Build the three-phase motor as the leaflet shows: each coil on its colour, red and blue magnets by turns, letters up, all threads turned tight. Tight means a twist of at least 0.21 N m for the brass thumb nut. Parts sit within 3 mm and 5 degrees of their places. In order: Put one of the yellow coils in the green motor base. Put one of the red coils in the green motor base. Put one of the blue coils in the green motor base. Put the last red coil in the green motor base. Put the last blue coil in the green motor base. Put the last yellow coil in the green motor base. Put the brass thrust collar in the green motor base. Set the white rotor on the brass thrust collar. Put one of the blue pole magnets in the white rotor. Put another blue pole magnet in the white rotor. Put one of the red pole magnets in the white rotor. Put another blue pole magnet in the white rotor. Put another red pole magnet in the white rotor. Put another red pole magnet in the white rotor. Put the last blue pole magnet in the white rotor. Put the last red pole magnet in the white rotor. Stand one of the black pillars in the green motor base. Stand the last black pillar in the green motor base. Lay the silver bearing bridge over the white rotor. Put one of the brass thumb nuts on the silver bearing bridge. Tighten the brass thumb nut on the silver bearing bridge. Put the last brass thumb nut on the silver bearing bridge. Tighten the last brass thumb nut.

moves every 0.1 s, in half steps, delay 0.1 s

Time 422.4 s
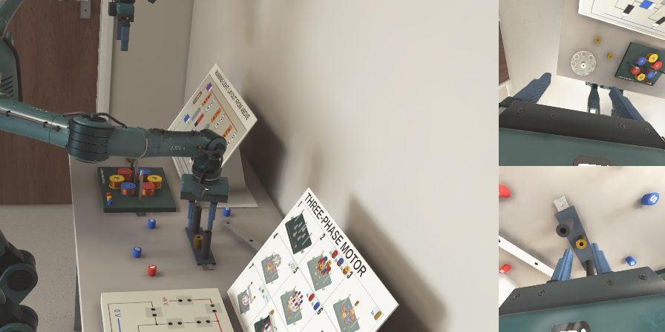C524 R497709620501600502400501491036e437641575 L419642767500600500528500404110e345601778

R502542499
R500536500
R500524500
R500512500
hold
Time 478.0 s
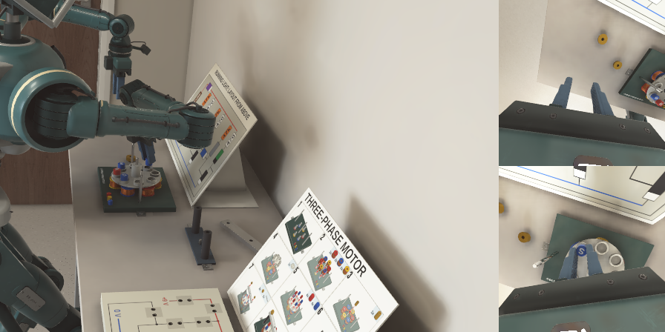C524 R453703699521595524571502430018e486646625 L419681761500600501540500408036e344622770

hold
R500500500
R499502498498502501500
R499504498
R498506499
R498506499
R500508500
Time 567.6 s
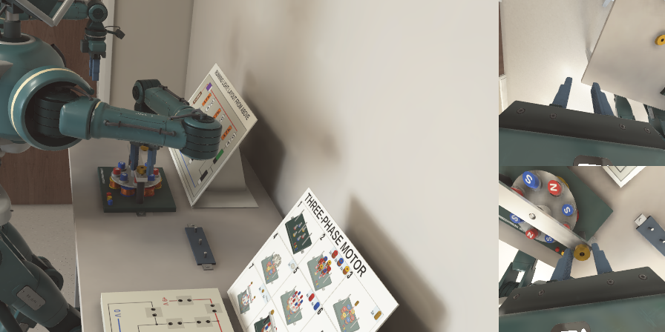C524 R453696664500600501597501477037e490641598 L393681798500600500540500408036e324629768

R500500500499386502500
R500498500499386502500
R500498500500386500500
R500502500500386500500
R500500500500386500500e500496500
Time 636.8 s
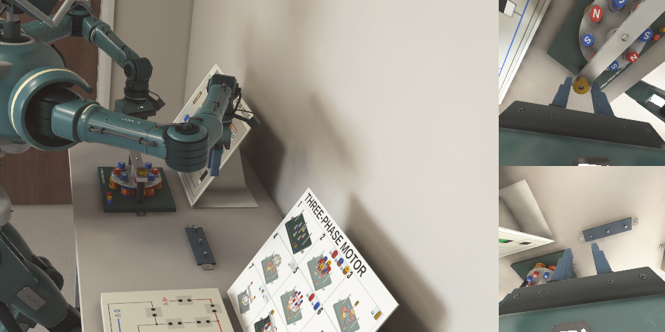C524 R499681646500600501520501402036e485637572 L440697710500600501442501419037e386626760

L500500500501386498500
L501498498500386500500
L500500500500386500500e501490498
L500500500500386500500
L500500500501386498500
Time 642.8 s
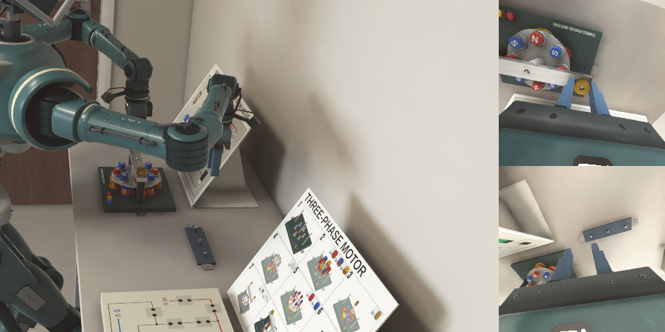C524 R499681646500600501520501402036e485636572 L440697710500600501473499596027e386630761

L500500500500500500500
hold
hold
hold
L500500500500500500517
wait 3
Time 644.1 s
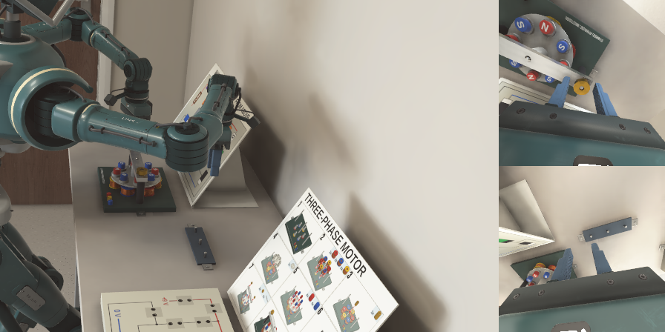C524 R499681646500600501520501402036e485636572 L440697710500600501434499575044e386630761

L500500500500396500500
L500500500500396500500e503494497
L500500500500396500500
L501500498500396500500
L500500500500396500500e503494497
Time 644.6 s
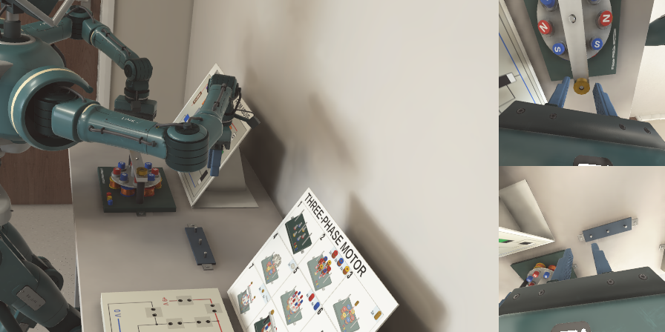C524 R499681646500600501520501402036e485637572 L440697710500600501401500489044e386629761

L500500500500396500500
L500500500501396498500
L498500499501398498500e501494498
L500500500500430500500
L500500500500470500500
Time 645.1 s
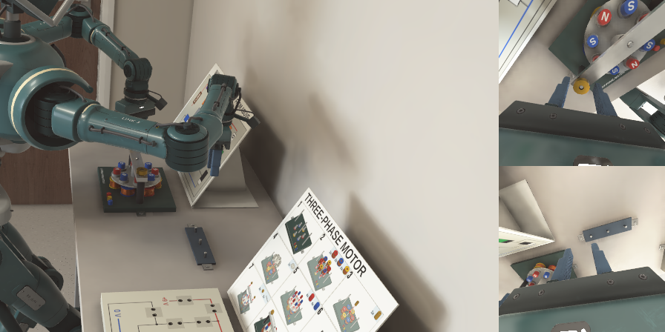C524 R499681646500600501520501402036e485636572 L440697710500600501444501417044e386627760

hold
hold
L500484500
L500470500500498500500
L498458508500490500500
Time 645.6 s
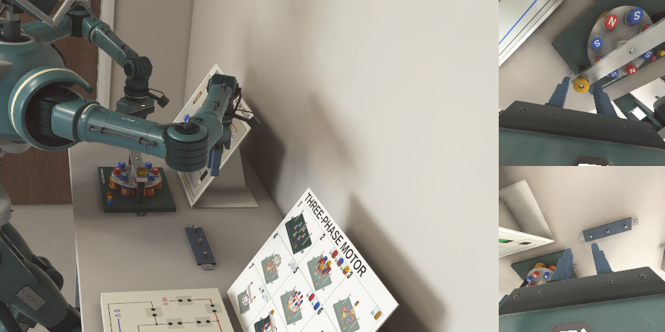C524 R499681646500600501520501402036e485636572 L440694710500600501447501415044e386626760

L494454519500480500500
L489462545500470500500
L482472566500466500500
L476476578499462502500e436486526
L475476582500462500500
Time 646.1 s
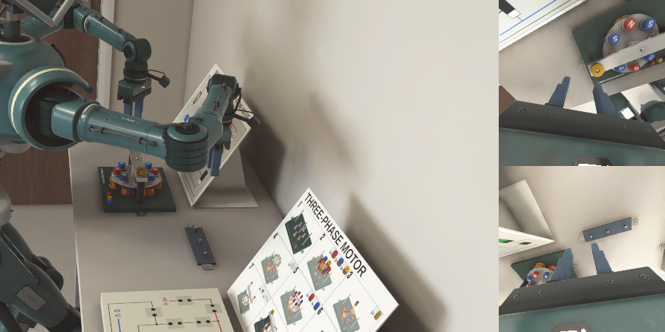C524 R499681646500600501520501402036e485637572 L436684723500600501472501404044e374622765

L477474583500462500500
L475476582500462500500
L476476578500462500500
L478480571500466500500
L486492554500474500500
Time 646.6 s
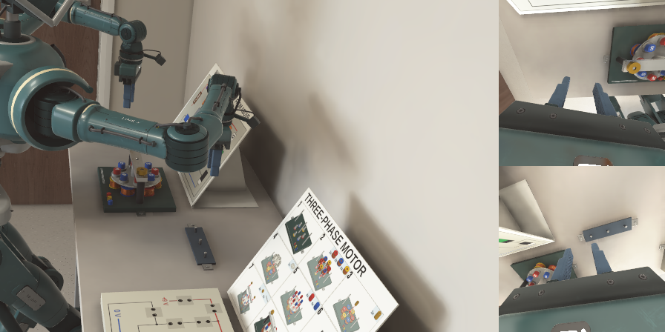C524 R499681646500600501520501402036e485637572 L429678744500600500506500400044e358621769

L489504536501480502500
L495516517501486502500
L499520504500492500500
L500514500
Le498494499
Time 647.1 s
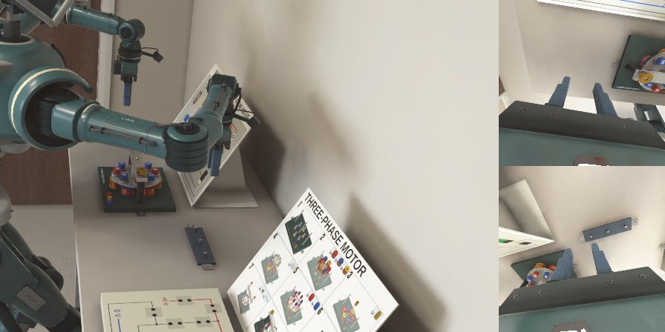C524 R499681646500600501520501402036e485637572 L428681749500600500517500401044e356623770

hold
hold
hold
hold
hold
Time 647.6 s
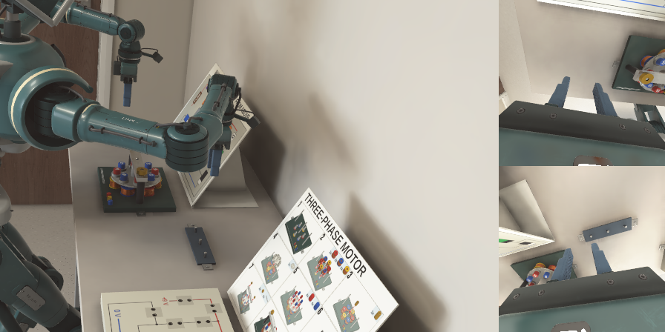C524 R499681646500600501520501402036e485636572 L428681749500600500517500401044e356622770

hold
hold
hold
hold
hold
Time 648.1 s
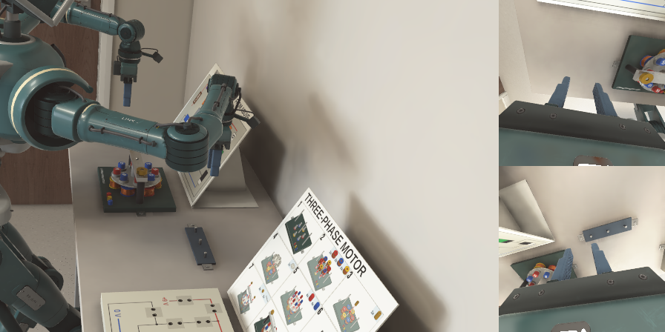C524 R499681646500600501520501402036e485636572 L428681749500600500517500401044e356622770

done
